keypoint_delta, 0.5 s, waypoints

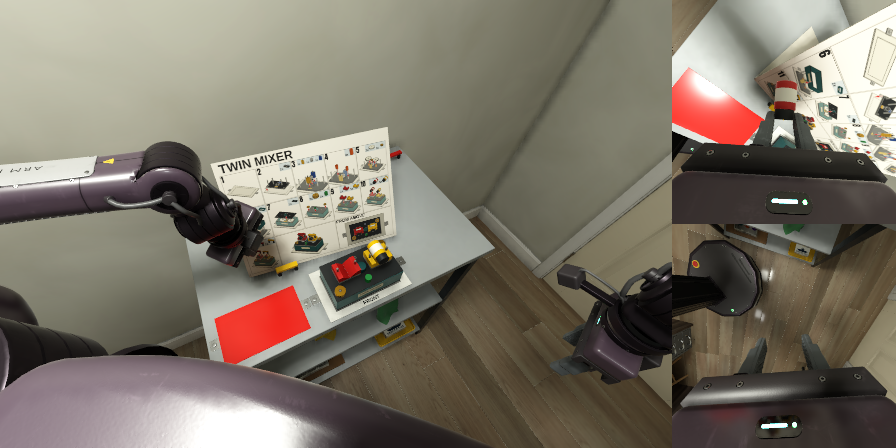R 374 499 112, 0 100 0, 69 0 73, 50. L -178 528 337, 7 93 36, 40 -35 85, 27. Base. Head 17 53. Camera 690, 0 80 60, 100 0 0

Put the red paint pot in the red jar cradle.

R502500499499500500499500500 L686498458467506495435483527 B500500500
